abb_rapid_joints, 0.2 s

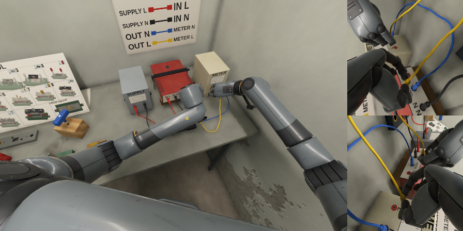R joints 36 35 -34 84 82 -47 -108, 695 -87 97, 75 23 -62, -34 94 -6, 0, tips 17 34 108, 25 55 110, 6 46 63, -14 44 55. L joints 26 14 -45 95 -11 -70 -10, 620 46 104, 46 53 -71, -65 75 13, 0, tips 17 -34 108, 25 -56 109, 6 -45 63, -14 -43 56. Torso joints 740. Base. Head 12 55. Camera 121 15 634, 56 12 -82, 21 -98 0
T_ROB_R: MoveAbsJ [35.8,35.0,-33.8,83.9,81.5,-47.0,-107.7], vmax, fine, tool0;
T_ROB_R: g_MoveTo 0.3;
T_ROB_R: Set_thumb [16.9,33.6,108.1];
T_ROB_R: Set_index [24.6,55.0,109.7];
T_ROB_R: Set_middle [5.6,45.7,62.7];
T_ROB_R: Set_ring [-13.6,43.6,55.4];
T_ROB_L: MoveAbsJ [26.4,13.9,-44.9,94.7,-10.7,-70.3,-9.9], vmax, fine, tool0;
T_ROB_L: g_MoveTo 0.0;
T_ROB_L: Set_thumb [17.2,-34.2,107.8];
T_ROB_L: Set_index [24.7,-56.0,109.1];
T_ROB_L: Set_middle [5.6,-45.5,62.8];
T_ROB_L: Set_ring [-13.6,-43.2,55.7];
Set_torso [740.1];
Set_base [0.0,0.0,0.0];
Set_head [11.9,54.8];

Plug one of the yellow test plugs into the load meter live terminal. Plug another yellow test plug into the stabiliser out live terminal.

T_ROB_R: MoveAbsJ [35.5,34.3,-34.0,82.6,81.6,-45.9,-110.8], vmax, fine, tool0;
T_ROB_R: g_MoveTo 0.0;
T_ROB_R: Set_thumb [19.9,45.2,102.8];
T_ROB_R: Set_index [23.6,44.3,102.1];
T_ROB_R: Set_middle [5.6,46.1,62.5];
T_ROB_R: Set_ring [-13.7,42.6,56.4];
T_ROB_L: Set_thumb [19.5,-44.5,102.8];
T_ROB_L: Set_index [23.7,-46.0,102.3];
T_ROB_L: Set_middle [5.6,-45.5,63.2];
T_ROB_L: Set_ring [-13.6,-43.2,55.6];
Set_base [-0.2,0.0,0.0];
Set_head [11.8,54.7];
